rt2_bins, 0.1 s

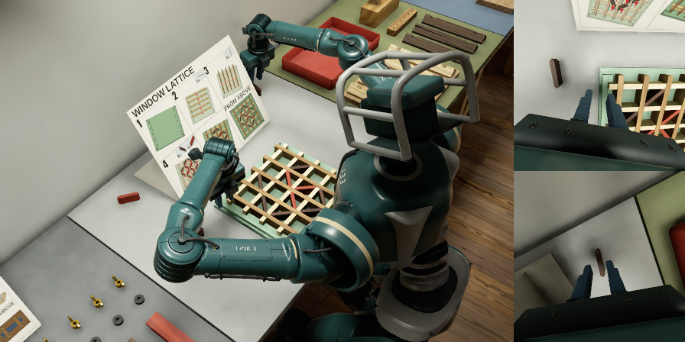R 660 -322 60, 13 -3 -99, -23 -97 0, 26. L 404 150 77, 10 -11 -99, -22 -97 8, 26. Base. Camera -211 802 1161, 41 -53 -74, -80 -60 -1

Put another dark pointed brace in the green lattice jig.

0 128 128 128 128 128 128 195 134 142 126 131 132 140 195 128 128 128
